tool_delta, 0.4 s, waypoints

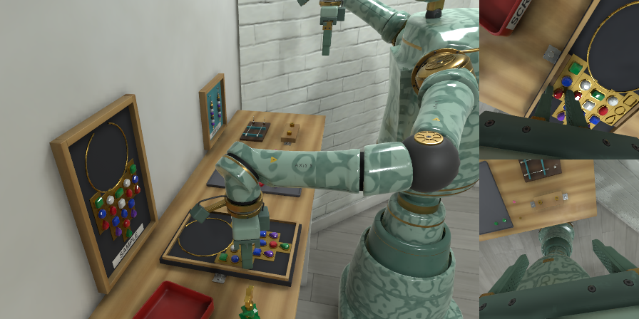R 260 257 1152, 0 100 0, 25 0 97, 110. L -5 528 539, 1 100 0, -5 0 100, 22. Base. Camera 558, -2 49 87, 100 4 0

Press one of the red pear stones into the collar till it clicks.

R501499500 L501500495500500500496 B500500500
